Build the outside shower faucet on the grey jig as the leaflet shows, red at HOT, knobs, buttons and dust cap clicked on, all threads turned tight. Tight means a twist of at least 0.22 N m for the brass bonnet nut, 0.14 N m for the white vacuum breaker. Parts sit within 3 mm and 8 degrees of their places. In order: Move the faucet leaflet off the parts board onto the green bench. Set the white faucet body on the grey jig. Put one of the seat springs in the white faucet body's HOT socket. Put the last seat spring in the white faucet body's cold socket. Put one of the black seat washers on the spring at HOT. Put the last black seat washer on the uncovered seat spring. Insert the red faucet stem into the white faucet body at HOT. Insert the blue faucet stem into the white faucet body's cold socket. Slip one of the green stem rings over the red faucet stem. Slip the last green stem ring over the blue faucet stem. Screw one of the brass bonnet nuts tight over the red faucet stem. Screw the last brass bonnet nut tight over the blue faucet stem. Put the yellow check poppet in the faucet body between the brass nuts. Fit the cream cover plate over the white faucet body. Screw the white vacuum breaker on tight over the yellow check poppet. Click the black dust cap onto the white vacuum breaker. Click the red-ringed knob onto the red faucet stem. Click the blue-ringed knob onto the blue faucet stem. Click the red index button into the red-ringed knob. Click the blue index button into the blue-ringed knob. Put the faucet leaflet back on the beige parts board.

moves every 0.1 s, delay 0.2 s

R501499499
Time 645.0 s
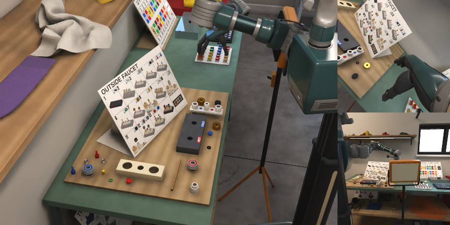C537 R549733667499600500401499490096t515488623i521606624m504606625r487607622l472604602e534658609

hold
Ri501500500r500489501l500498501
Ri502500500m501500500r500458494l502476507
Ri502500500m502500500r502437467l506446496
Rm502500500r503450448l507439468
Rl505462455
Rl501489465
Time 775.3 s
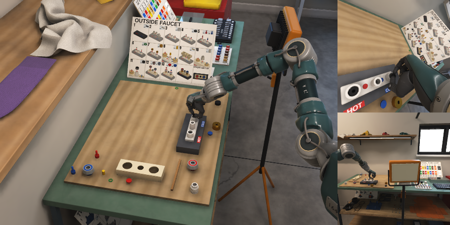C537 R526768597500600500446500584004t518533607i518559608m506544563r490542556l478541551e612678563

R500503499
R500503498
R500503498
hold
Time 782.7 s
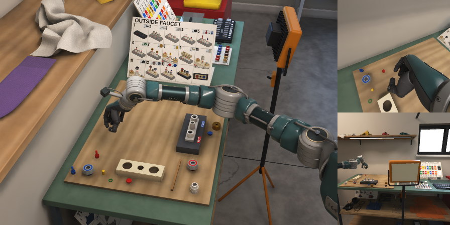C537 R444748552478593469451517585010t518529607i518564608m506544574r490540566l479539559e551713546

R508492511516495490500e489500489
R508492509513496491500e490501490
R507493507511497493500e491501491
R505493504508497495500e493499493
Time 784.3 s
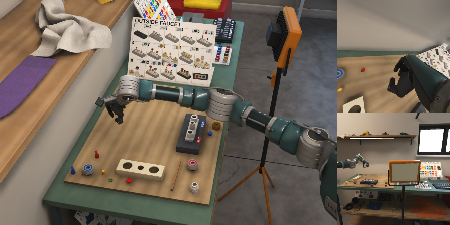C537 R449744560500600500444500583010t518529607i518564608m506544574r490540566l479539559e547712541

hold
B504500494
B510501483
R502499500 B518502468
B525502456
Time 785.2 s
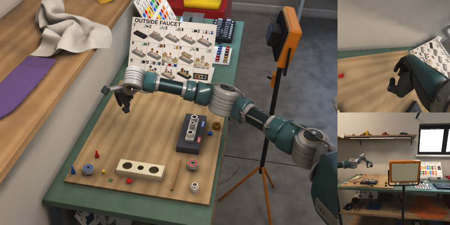C537 R457744583500600500458500591010t518529607i518564608m506544574r490540566l479539559e550712549

B547502418
B548502417
B547502418
B545502421
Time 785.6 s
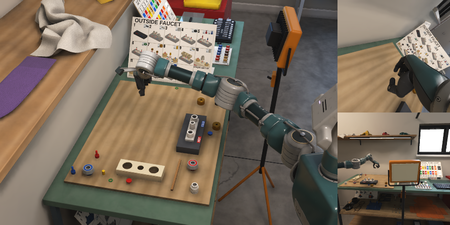C537 R474744613500600500479500598010t518529607i518564608m506544574r490540566l479539559e557712559

B542502426
B538502433
B532502442
B526502453
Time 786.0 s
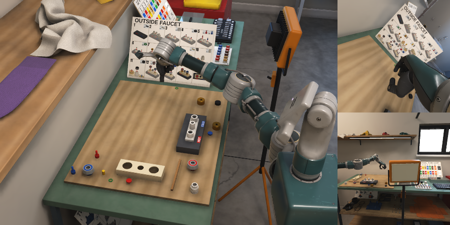C537 R496744637500600500500500600010t518529607i518564608m506544574r490540566l479539559e566712566

B520502465
B512501479
B505501491
hold
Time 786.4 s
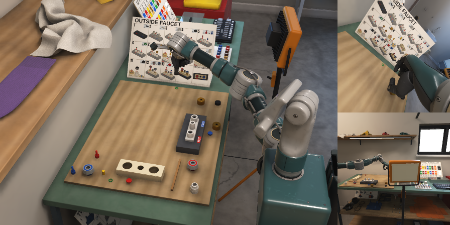C537 R509744647500600500511500599010t518529607i518564608m506544574r490540566l479539559e571712570

hold
hold
hold
R494501491t500499500i500501500
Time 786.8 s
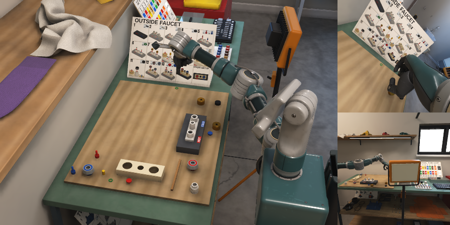C537 R509744647500600500511500599010t518529607i518564608m506544574r490540566l479539559e571712569

R488502482
R481504472
R476505467
R470507461
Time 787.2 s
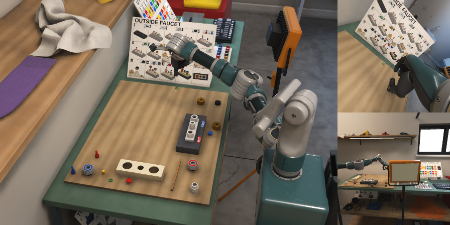C537 R505745642500600500511500599011t517528607i518565608m506544574r490540566l479539559e571713569

R466507457
R465508455
R465508455
R465508455500499500500
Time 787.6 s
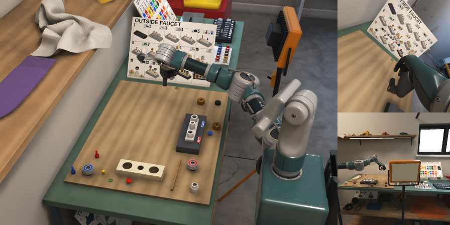C537 R492748625500600500511500599011t517528607i518565608m506544574r490540566l479539559e567714569

R465507455500498500500
R466507455501495500500
R466508455501492500500
R465508455501489500500
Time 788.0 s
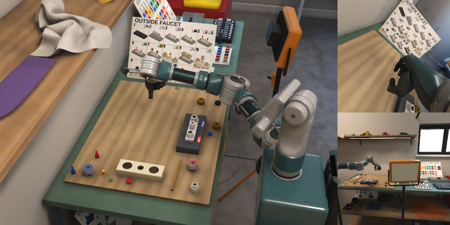C537 R477752607500600500508500600011t517528607i518565608m506544574r490540566l479539559e558716566

R465508455501487500500
R465508455502486500500
R465508455502485501500
R465508455501485501500
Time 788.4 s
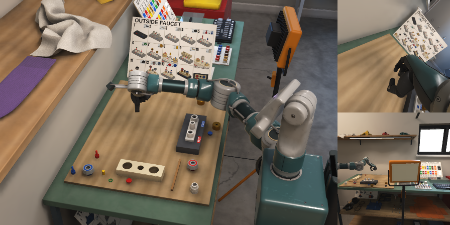C537 R463755590500600503491497600011t517528607i518565608m506544574r490540566l479539559e550719563

R466508455501485501500
R466508455502485500500
R466508456502485500500
R467508458502486501500
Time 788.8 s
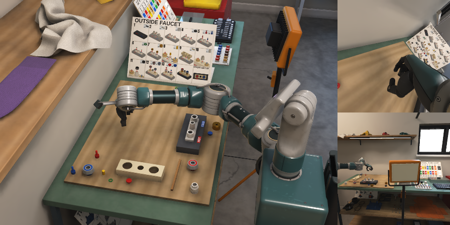C537 R449759572499600505471495595011t517528607i518565608m506544574r490540566l479539559e541721559

R469509461501487501500
R473511466501489501500
R476514472501491501500
R482518481501493501500
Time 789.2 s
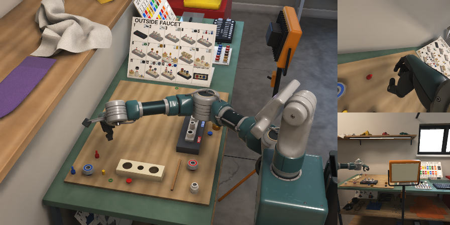C537 R435764555497600507453493588011t517528607i518565608m506544574r490540566l479539559e531722552

R488520488501495501500
R494519496501496501500
R497516499
R499509501
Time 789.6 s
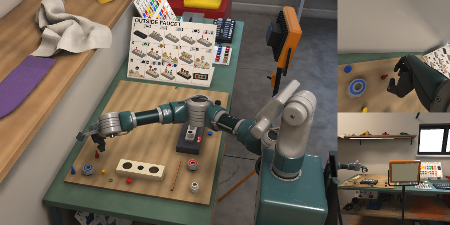C537 R430771551496600508447491584011t517528607i518565608m506544574r490540566l479539559e528726549

hold
hold
R501499499500499500500
hold
R501499499500500500500
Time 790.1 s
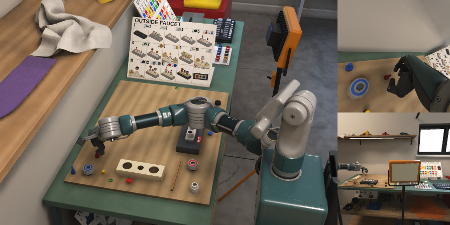C537 R430773551495600508447491584011t517528607i518565608m506544574r490540566l479539559e528727548

hold
hold
R500504501
R499509503
R499513504
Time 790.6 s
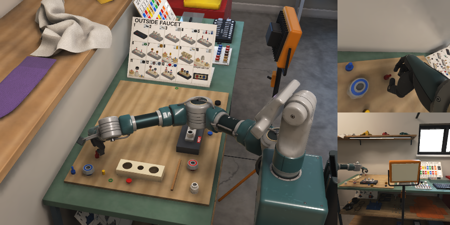C537 R430773551495600508446491584011t517528607i518565608m506544574r490540566l479539559e528727548

R499512502t500503500i500497500
R500510501t500505500i500495500
R501508499
R501504499t500503500i500495500
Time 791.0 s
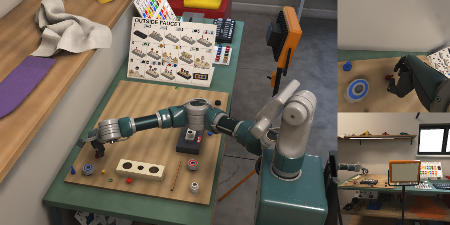C537 R429778553495600507446491584009t518530607i518563608m506544574r490540566l479539559e527729548

Rt500502500i501495500
Rt500502500i501495500
Rt500502500i501495500
Rt500503500i500495500
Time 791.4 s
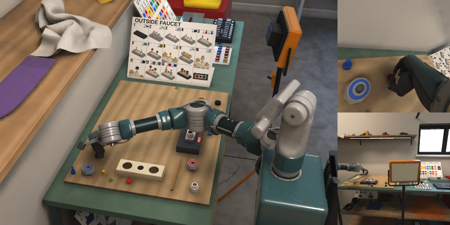C537 R429780553495600507446491584002t517534607i519557608m506544574r490540566l479539559e527729547

Rt500499499i500499499
Rt500502498i500498498m500500499r500500499l500500499
Rt501503497i501497497m500500497r500500497l500500497
Rt501504498l501500497
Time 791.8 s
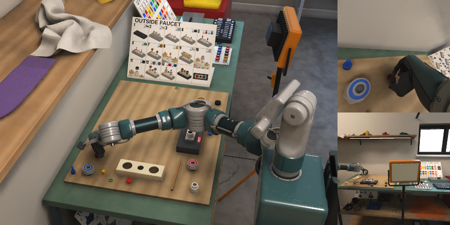C537 R429780553495600507446491584000t517534607i519554608m506544574r490540566l479539559e527729547

Rt501504498i501496498m500500497r500500497
Rm500500497r500500497l501501498
Rt500505498i500496499m500500497l500500498
Rm500500497r500500497l500500498
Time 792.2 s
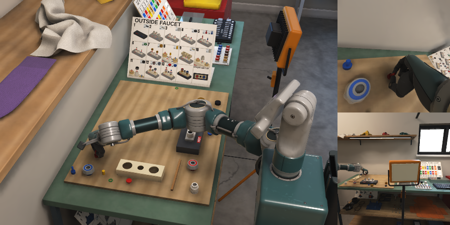C537 R429780553495600507446491584000t518535606i519553607m506544570r490540562l479539556e527729547

R504496498m500500497r500501497l500500498
R510489497500501500500t501506498i501495498m500500497l500501498
R521485494500503500500m500500497r500501498l500501498
R533487491500504500500m500500497r500501498l500501498
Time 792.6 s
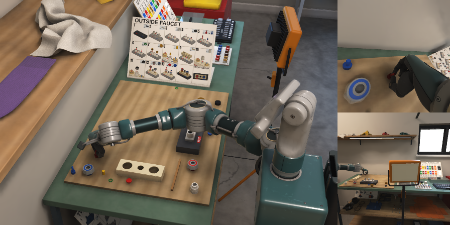C537 R430780553495600508446491584000t517536606i519553607m507544566r490540559l479540553e529729549

R544492490500505500500t501506497i501494497m500501498
R553494492500506500500r500501499l500501499
R557494495500507500500r499501499
R558493499500508500500
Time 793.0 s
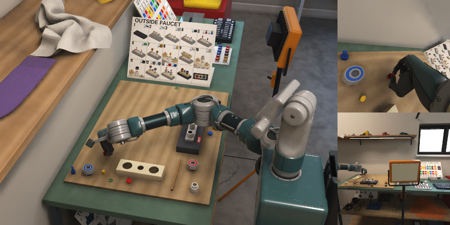C537 R443775550495600508451491587000t518536606i519553608m507544563r490541557l478541551e539727557

R558492504499508499500
R558492508499508499500
R557491510500508499500
R557491512500507499500
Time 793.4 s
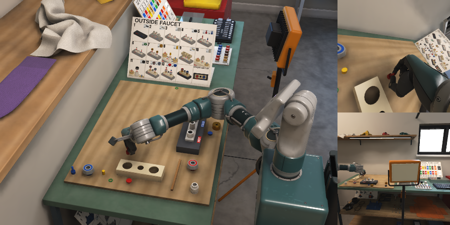C537 R466772551496600508460491591000t518536606i519553608m507545563r490542556l478542551e555725565

R556490515500506499500
R555489518
R553488520
R550488520499501499500
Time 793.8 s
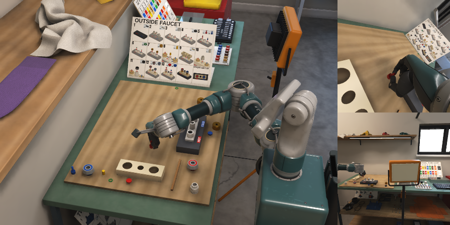C537 R489769557497600509469491595000t518536606i519553608m507545563r490542556l478542551e575720570

R545489519
R540490517
R534492515
R530493513
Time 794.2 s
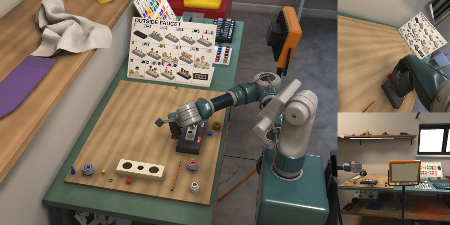C537 R508765566497600508470491595000t518536606i519553608m507545563r490542556l478542551e597713569

R524495511
R518497508
R511500505
hold
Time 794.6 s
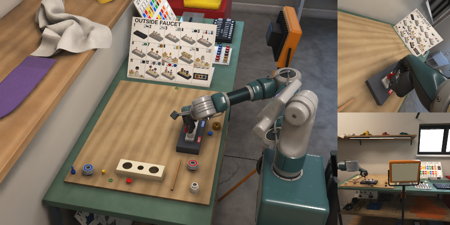C537 R519762572497600508470491595000t518536606i519553608m507545563r490542556l478542551e609708566

R502500500
hold
hold
R500499498
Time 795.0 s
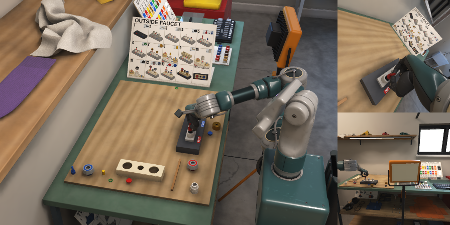C537 R521763573497600508470491595000t518536606i519553608m507545563r490542556l478542551e611707565

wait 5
R500500500
hold
hold
hold
R501500498
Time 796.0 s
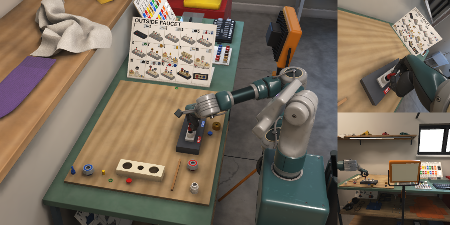C537 R521763573497600508470491595000t518536606i519553608m507545563r490542556l478542551e611707566

R501501497
R501502497
R501503498
R500503498
R500503499
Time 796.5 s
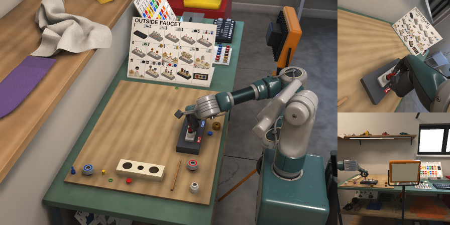C537 R521764573497600508470492595000t518536606i519553608m507545563r490542556l478542551e611707566

R500503499
R501503499
R501504499
R501504498
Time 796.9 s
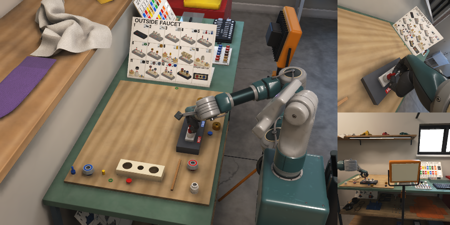C537 R521765573497600508470491595000t518536606i519553608m507545563r490542556l478542551e610707566

R500504499
R500504499
R500503499
R501502498
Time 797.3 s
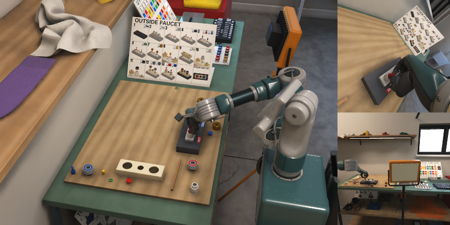C537 R521767573497600508470491595000t518536606i519553608m507545563r490542556l478542551e610707566

hold
R500499499
R500499499
hold
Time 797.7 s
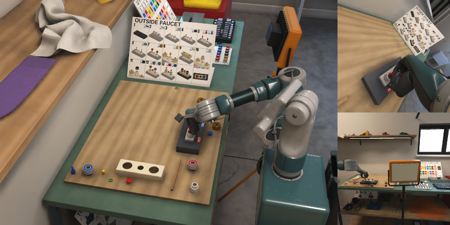C537 R521767573497600508470492595000t518536606i519553608m507545563r490542556l478542551e610707566

hold
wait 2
Rt500505497i501495497r500501500
R500500498t500502499i501498499
Rt500499500i500501500r500499500
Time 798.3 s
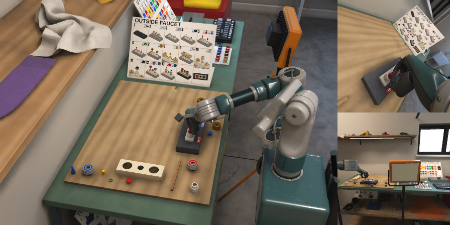C537 R521767573497600508470492595000t518536606i519553608m507545563r490542556l478542551e610707566

Rt500499500r500499500
Rt500498500i499502500
Rt500497501i499502500
Rt500494500i499506500m500500501r500500501l500500501
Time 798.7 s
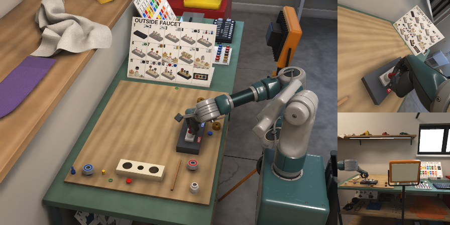C537 R521767573497600508470492595000t518534606i519555608m507545563r490542556l478542551e610707566

Rt500495501i499508500m500499505r500500503l500499504
Rt500499500m500498507r500499504l500499503
Rm500499507r500499507l501498505
R501498499m500500506l500500503
